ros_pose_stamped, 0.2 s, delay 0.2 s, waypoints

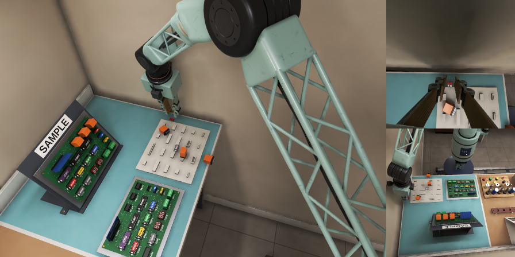R 732 -572 54, -3 -22 -97, -99 11 0, 27. Camera 388 162 907, 20 -60 -77, -95 -31 -1
pose: {position: {x: 0.7315, y: -0.5721, z: 0.0536}, orientation: {x: 0.662, y: -0.741, z: 0.074, w: 0.087}}
gripper: {position: 0.0270}

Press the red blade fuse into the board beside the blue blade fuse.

pose: {position: {x: 0.7315, y: -0.5722, z: 0.0496}, orientation: {x: 0.664, y: -0.739, z: 0.076, w: 0.088}}
